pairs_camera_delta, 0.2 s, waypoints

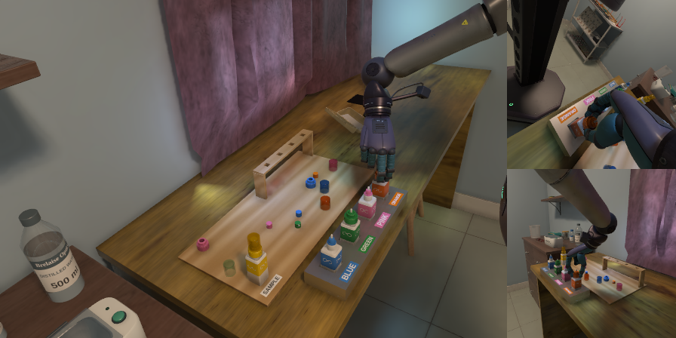R 309 10 928, 10 84 53, -17 54 -82, 19, tips 11 29 124, 24 61 125, 6 65 125, -10 43 56, -22 41 51. Base. Camera 635, -9 -84 -54

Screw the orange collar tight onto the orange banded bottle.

position x=-1 y=+0 z=+0 rotation rx=+0.6 ry=+5.9 rz=+3.8 grip=-15 thumb thumb_x=+11 thumb_y=+16 thumb_z=-5 index index_x=-2 index_y=-8 index_z=-3 middle middle_x=+0 middle_y=-9 middle_z=-3 ring ring_x=+0 ring_y=+0 ring_z=+0 little little_x=+1 little_y=-1 little_z=+1 | base forward=+0 left=+0 turn_left=+0.0
